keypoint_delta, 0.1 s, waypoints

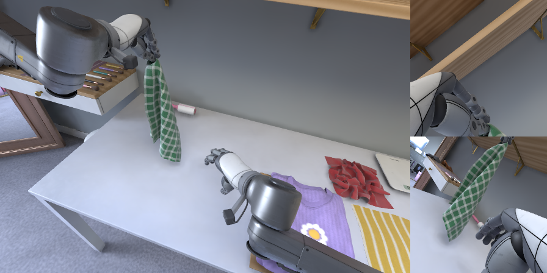R 70 469 324, -16 93 34, -40 -38 84, 80, tips 11 3 134, 25 99 135, 6 99 135, -12 100 131. L -128 195 521, 21 76 61, -24 65 -72, 0, tips 17 -42 135, 26 -54 136, 8 -55 136, -11 -52 131. Base. Camera 673, 5 69 72, 100 -8 0

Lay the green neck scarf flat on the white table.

R497502498482493521506499495t502508500i500490500m500490500r500490500 L504500498t506456476i493525487m497515492
